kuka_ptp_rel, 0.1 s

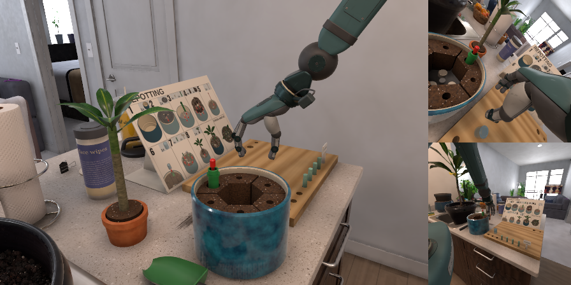R joints -40 26 121 -5 1, 449 352 1076, 1 2 -100, 77 64 2, 53, tips 15 13 125, 24 80 126, 7 81 126. Torso joints 790. Base. Camera -84 759 1358, 82 -45 -36, -49 -87 -3

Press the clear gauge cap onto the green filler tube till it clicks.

PTP_REL {A1 1.62, A2 1.18, A3 1.76, A4 -2.83, A5 -0.03}
GRIP(53.4)
